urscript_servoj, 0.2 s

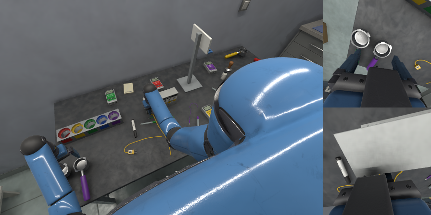R joints 14 20 75 0 -94 1, 548 -329 62, 1 0 -100, -25 -97 0, 24. L joints -2 16 94 0 -110 2, 529 202 141, 0 0 -100, 0 -100 0, 94. Torso joints 804. Base. Camera 92 -47 879, 45 -36 -82, -62 -78 0
servoj([0.2373, 0.3451, 1.3039, 0.0005, -1.6396, 0.0116]) # right
rq_move(190) # right
servoj([-0.0291, 0.2802, 1.6450, -0.0001, -1.9256, 0.0291]) # left
rq_move(0) # left
set_torso([0.804])
set_base([0.000, 0.000, 0.0000])

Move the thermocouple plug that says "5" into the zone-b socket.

servoj([0.2386, 0.3141, 1.3418, 0.0033, -1.6597, 0.0079]) # right
rq_move(255) # right
servoj([-0.0301, 0.2837, 1.6374, -0.0006, -1.9227, 0.0299]) # left
set_base([-0.001, 0.000, -0.0001])
